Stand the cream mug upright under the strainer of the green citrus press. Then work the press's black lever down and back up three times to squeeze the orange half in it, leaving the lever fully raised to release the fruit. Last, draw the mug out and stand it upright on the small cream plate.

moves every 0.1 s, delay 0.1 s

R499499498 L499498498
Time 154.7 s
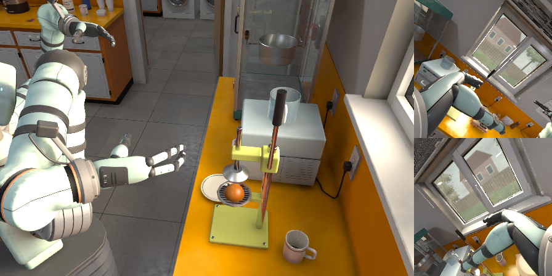C538 R477585355530518594595503469081t513490603i518589604m503590605e429571391 L419585469536513408409484462081t513510603i518411604m503411605e350642515

R501501500499500500500
R503505501497500499500 L499499499
R508511504493500498500
R514516508489501498500
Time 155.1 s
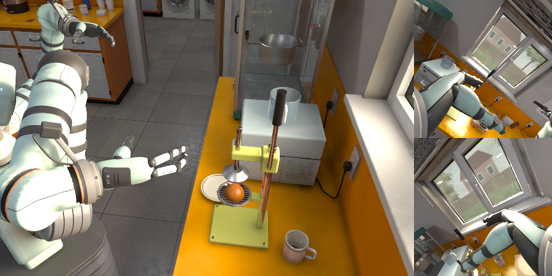C538 R479588356530523593595499469081t513490603i518589604m503590605e431572392 L419585469536513408409484462081t513510603i518411604m503411605e350642515

R518519510486503500500
R520520510485505501500
R520518510484507501500e524524529
R520516510483508502500e523529531
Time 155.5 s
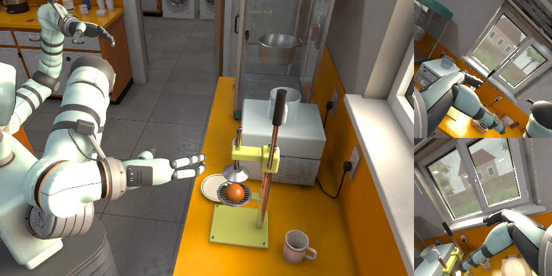C538 R488598361536543583593492463081t513490603i518589604m503590605e442580403 L420585469536513408409484462081t513510603i518411604m503411605e350642515

R518515509484508502500
R517515508484508502500 L498498498
R518515508484508502500
R519515509484508502500
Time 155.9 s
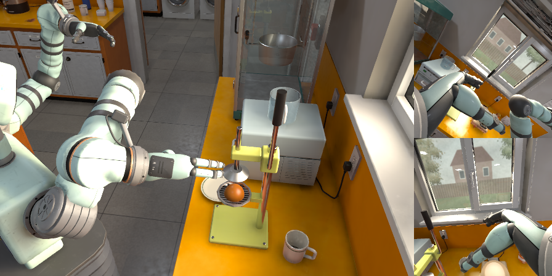C538 R497606365544563564588485455081t513490603i518589604m503590605e455597416 L419585469536513408409484462081t513510603i518411604m503411605e350641515

R519516510484508501500
R519517510484507501500
R519517510484506501500
R518518510483505501500
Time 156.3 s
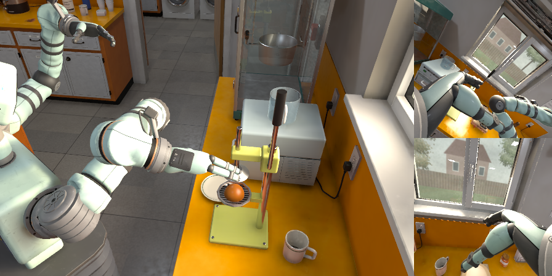C538 R506614369548578540583474450081t513490603i518589604m503590605e466623423 L420585469536513408409484462081t513510603i518411604m503411605e350641515

R518519511483504501500
R519521511483504500500
R519523512482502500500e515570487
R519524513482501500500
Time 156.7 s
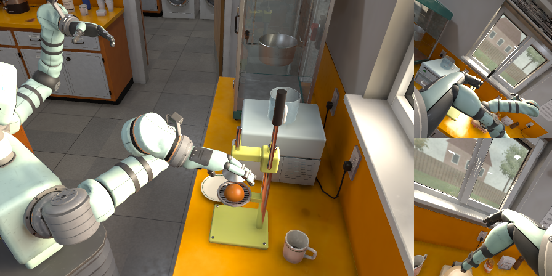C538 R515624374549586514580461455081t513490603i518589604m503590605e473652421 L419585469536513408409484462081t513510603i518411604m503411605e349641515

R519525513483500500500
R518527513483498500500
R517528513483496500500
R516530514483494500500e496551468
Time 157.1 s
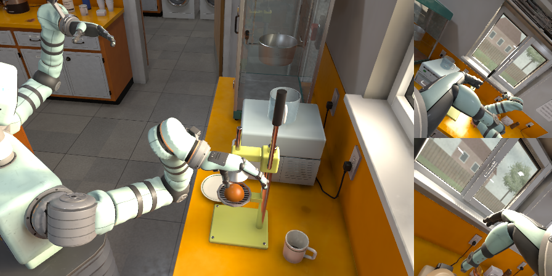C538 R523636380549587491581451469081t513490603i518589604m503590605e475679409 L420585469536513408409484462081t513510603i518411604m503411605e350641515

R516531514483493500500e492546468
R516531514484492500500e492541465
R515531514485491500500
R514532514485490500500
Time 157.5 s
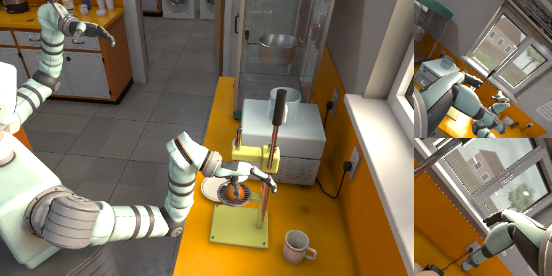C538 R531651386551582475583446492081t513490603i518589604m503590605e471697394 L419585469536513408409484462081t513510603i518411604m503411605e349641515

R513533514486489500500
R513533514486489500500
R512532515486488501500
R512532514487488501500
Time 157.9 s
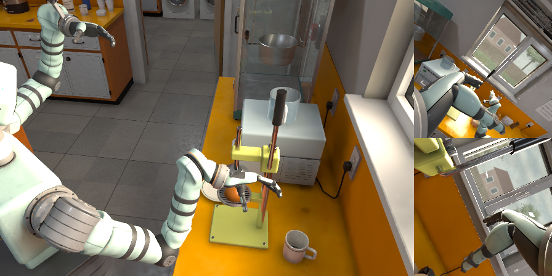C538 R537666393555576466583448518081t513490603i518589604m503590605e467708379 L420585468536513408409484462081t513510603i518411604m503411605e349641515

R512532514487488500500
R511532514487487501500e493510475
R511531514488486501500e495508477
R511531513488487501500e494506480
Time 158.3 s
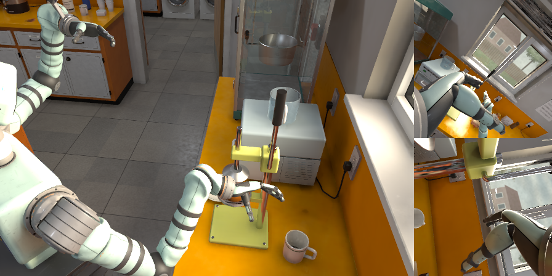C538 R542681399561569462578455543081t513490603i518589604m503590605e463713368 L419585469536513408409484462081t513510603i518411604m503411605e350641515

R511532514487487501500e495504483
R511532514487486501500e497502485
R511532513488487501500e498502487
R511532514488487501500e500500489
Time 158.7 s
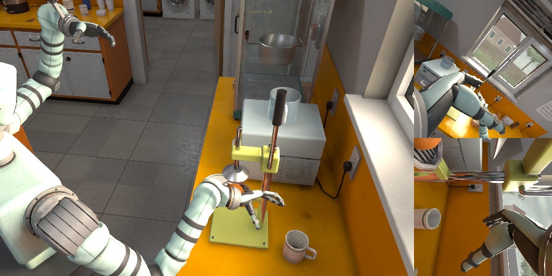C538 R548697406567563461569468565081t513490603i518589604m503590605e461714361 L420585468536513408409484462081t513510603i518411604m503411605e350641515

R511533514487486501500e502499491
R512534514487487501500e504498493
R513535514487487501500e506496496
R514536514487487501500e508495498
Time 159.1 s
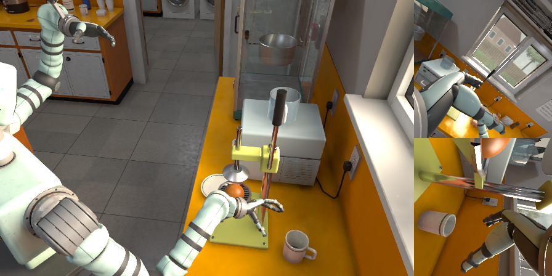C538 R553714412573557462555485582081t513490603i518589604m503590605e462714358 L420585468536513408409484462081t513510603i518411604m503411605e350641515

R515535514488488500500e509494502
R516533513490490499500e510494507
R514525509493493499500e508495509
R510514506496496500500
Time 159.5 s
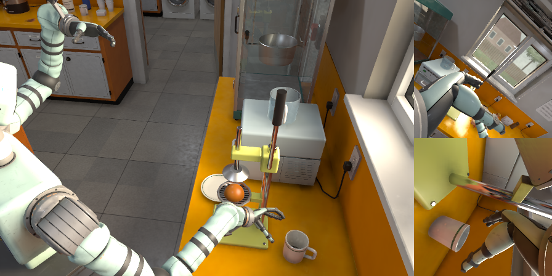C538 R560729417578551464542498591081t513490603i518589604m503590605e465712360 L420585468536513408409484462081t513510603i518411604m503411605e350641515

R506505503498498500500
hold
hold
R499497500
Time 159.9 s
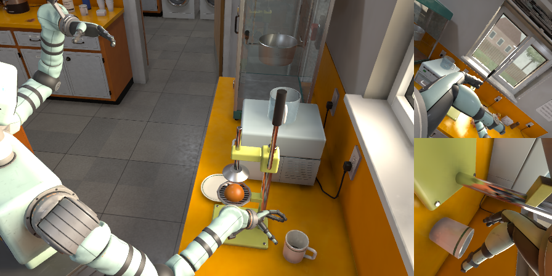C538 R562731418579550465541500591081t513490603i518589604m503590605e466711361 L420585468536513408409484462081t513510603i518411604m503411605e350641515

hold
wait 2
R499496499
hold
hold
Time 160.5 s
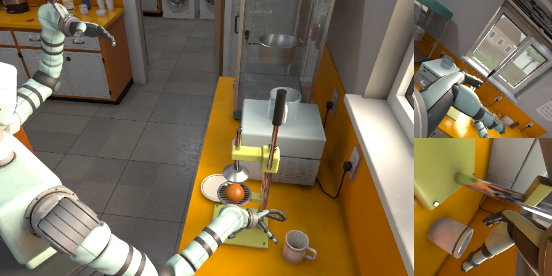C538 R562730418579550465541500591081t513490603i518589604m503590605e467711361 L420585469536513408409484462081t513510603i518411604m503411605e350641515

hold
R503504500
R507510500500500499500
R514515498
R520519495
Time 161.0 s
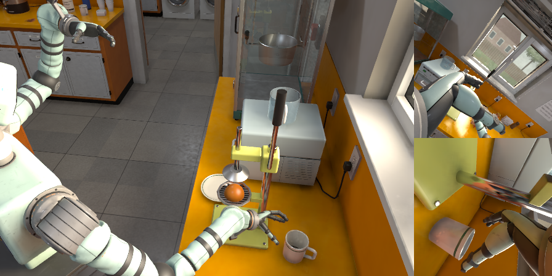C538 R564734418579550465541500591081t513490603i518589604m503590605e467710363 L420585468536513408409484462081t513510603i518411604m503411605e350641515

R520517494
R517513493
R514509493
R510505494
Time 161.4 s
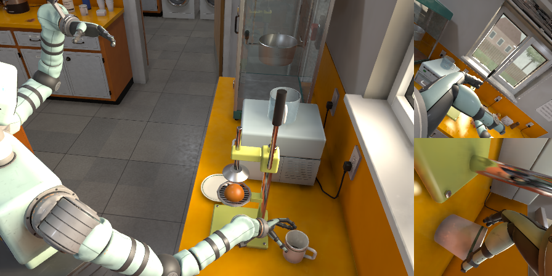C538 R573742416579550465541500591081t513490603i518589604m503590605e471707368 L420585469536513408409484462081t513510603i518411604m503411605e350641515

R505501496
R500499499
hold
hold
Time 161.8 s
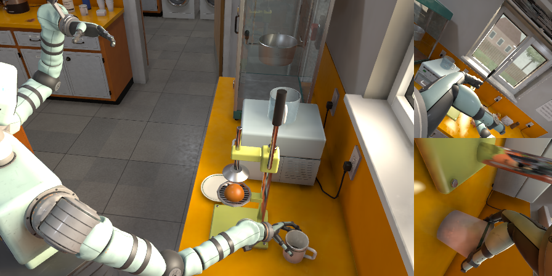C538 R576743415579550465541500591081t513490603i518589604m503590605e472706369 L420585468536513408409484462081t513510603i518411604m503411605e349641515

hold
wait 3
R498498499
hold
hold
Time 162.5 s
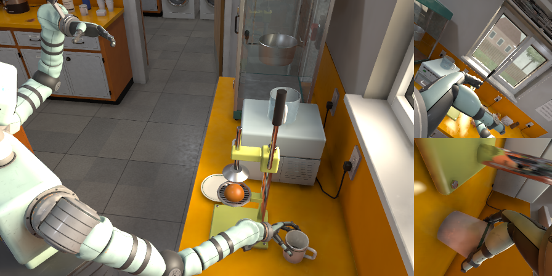C538 R575743415579550465541500591081t513490603i518589604m503590605e472706368 L420585468536513408409484462081t513510603i518411604m503411605e350641515

R499498499
Rt500505501i500495501m500494500
R500499499t500511501i500489501m500489500
R500499499i500488501m500488500
R500499499t500506500i500499500m500494500
Rt500507501i500496501m500498500
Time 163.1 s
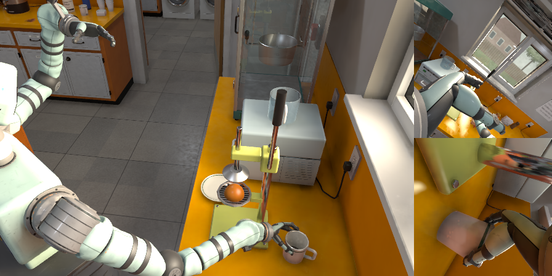C538 R576743414579550465541500591072t513496604i518580605m503580605e472706369 L420585468536513408409484462081t513510603i518411604m503411605e350641515

R500499499t501526501i500485501m500494500
R500497499t502542496i499472499m500487499
R500492499t503547493i499469498m500484499
R497485499t503546492m500483499
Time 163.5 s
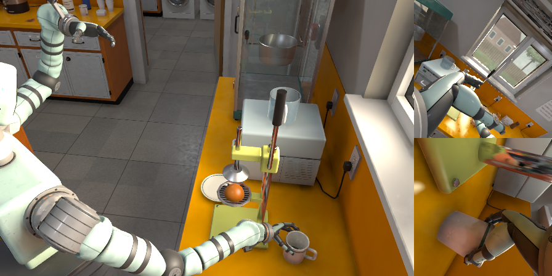C538 R576743414579550465541500591069t513499605i518580606m503581605e473706368 L420585468536513408409484462081t513510603i518411604m503411605e350641515

R491479498
R480480497500499500500e493507479
R465486496i499469497e484513474
R456492496500498499500
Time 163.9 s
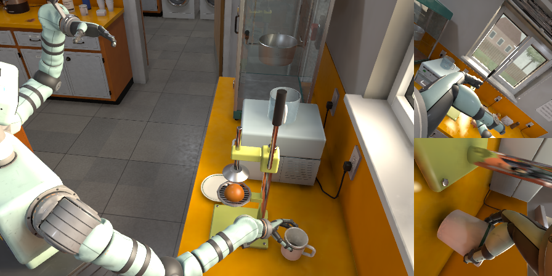C538 R570736413579550465540500592068t514500605i518580606m503580605e468710359 L420585468536513407409484462081t513510603i518411604m503411605e350641515

R453496497500497499500
R453498498500497500500
R454498499500497500500t500545492
R458498500499497499500e476510484
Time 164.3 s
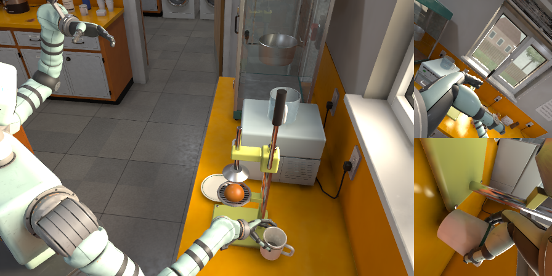C538 R550736412581550469536500593068t514500605i517580605m503580605e456717350 L420585468536513408409484462081t513510603i518411604m503411605e350641515

R465498501500497499500
R474498501500497500500
R483498501
R491498501
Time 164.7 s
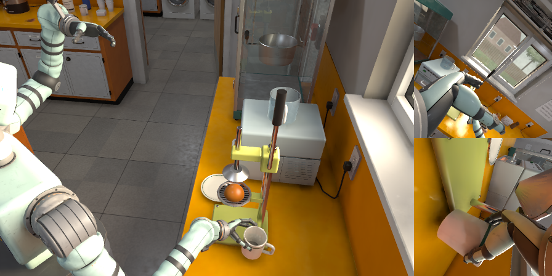C538 R536735413582550472532500595068t514500605i517580605m503580605e449719345 L420585468536513407409484462081t513510603i518411604m503411605e350641515

hold
R498498500
Rt499545492
hold
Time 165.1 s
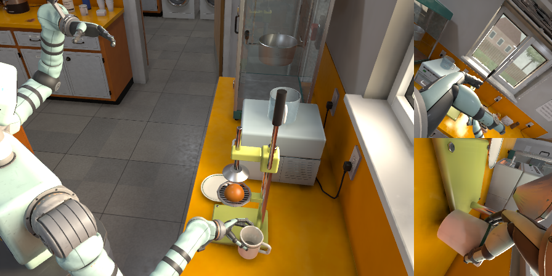C538 R535736413582550472532500595068t514500605i517580605m503580605e448719345 L420585469536513408409484462081t513510603i518411604m503411605e350641515

R496498500500499499500
R492498500
R485497503500498500500
R476497506500497500500
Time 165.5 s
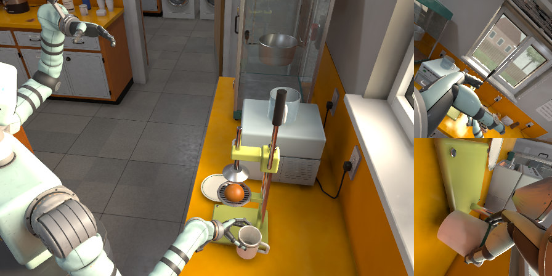C538 R532736414583550474530500595068t512500605i518580605m503581605e446720345 L420585468536513408409484462081t513510603i518411604m503411605e350641515

R469498513500495500500
R466498522500493500500e488504503
R472497531500493500500e495503512
R485498540500493500500e504502523
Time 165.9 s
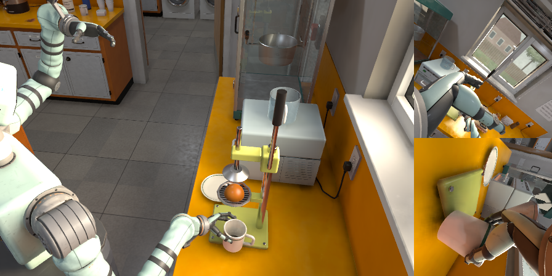C538 R519736424585550481521501598068t512500605i518580605m503581605e441722347 L419585468536513408409484462081t513510603i518411604m503411605e350641515

R497498542501494500500e511500529
R505498537501496500500e514498528
R509499530500497500500
R509499522
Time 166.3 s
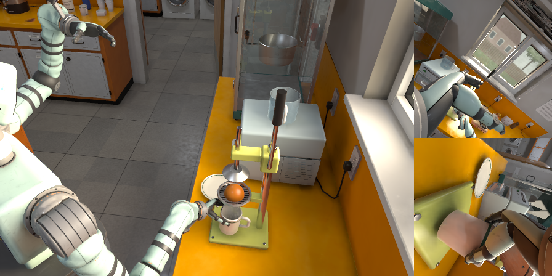C538 R520736441586550487515500599068t512500605i518580605m503581605e446721359 L420585469536513408409484462081t513510603i518411604m503411605e350641515

R506500513
R502504505
R499505500
R498504499
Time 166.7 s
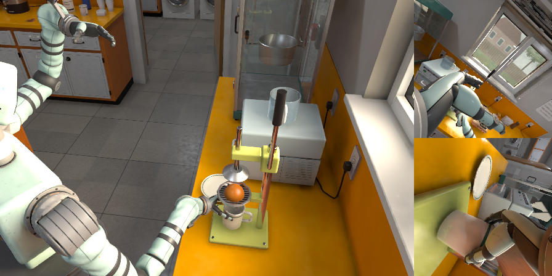C538 R522738444586550487514500599068t512500605i518580605m503581605e447721363 L419585469536513408409484462081t513510603i518411604m503411605e349641515

R499502499
hold
hold
hold
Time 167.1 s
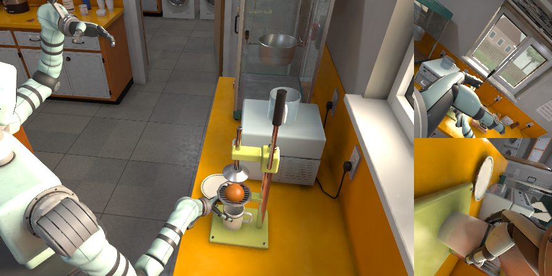C538 R522739445586550488514500599068t511500605i517580605m503581605e447721363 L419585469536513408409484462081t513510603i518411604m503411605e349641515

hold
R499499499
R499500499
R499502499
R500503499t503545492
R500498499500500500500
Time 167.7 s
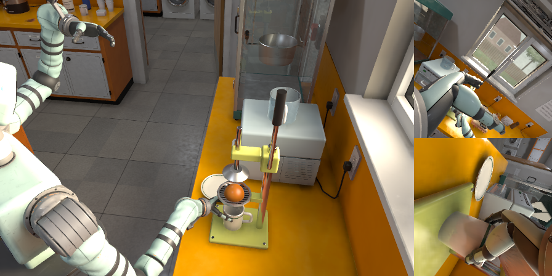C538 R522739444586549488514500599068t510500605i517580605m502581605e447721363 L419585468536513408409484462081t513510603i518411604m503411605e350641515

hold
hold
hold
hold
